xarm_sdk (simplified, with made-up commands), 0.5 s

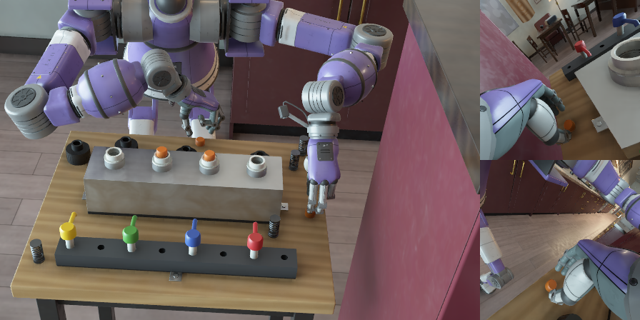R 300 65 866, 0 0 -100, -31 95 0, 37, tips 15 21 125, 24 73 125, 6 73 125, -10 40 66. L 561 296 867, 0 0 -100, -100 2 0, 38, tips 15 -20 125, 24 -73 125, 6 -73 126, -10 -40 66. Base. Camera 1559 -3 1789, -77 11 -63, 9 99 5
right.set_servo_cartesian([300.4, 65.4, 866.5, -179.9, 0.0, -162.1])
right.set_gripper_position(328)
right.move_thumb(15.0, 20.9, 124.6)
right.move_index(23.5, 72.8, 125.1)
right.move_middle(6.4, 73.1, 125.4)
right.move_ring(-10.0, 40.1, 65.9)
left.set_servo_cartesian([561.4, 296.2, 866.8, -179.9, 0.0, -91.1])
left.set_gripper_position(333)
left.move_thumb(14.9, -20.2, 124.6)
left.move_index(23.7, -72.9, 125.4)
left.move_middle(6.3, -72.8, 125.7)
left.move_ring(-9.9, -40.4, 65.8)
base.move(0.0, 0.0, 0.0)

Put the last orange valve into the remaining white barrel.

right.set_servo_cartesian([300.9, 67.2, 848.5, -179.9, 0.0, -162.2])
right.set_gripper_position(217)
right.move_thumb(15.0, 29.9, 124.6)
right.move_index(23.5, 65.8, 125.1)
right.move_middle(6.4, 64.1, 125.4)
right.move_ring(-9.9, 40.1, 66.0)
left.set_servo_cartesian([562.4, 296.3, 848.5, -179.8, 0.1, -90.6])
left.set_gripper_position(216)
left.move_thumb(14.9, -29.2, 124.6)
left.move_index(23.7, -63.9, 125.4)
left.move_middle(6.3, -63.8, 125.7)
left.move_ring(-9.9, -40.4, 65.9)
base.move(-0.1, 0.1, 0.0)
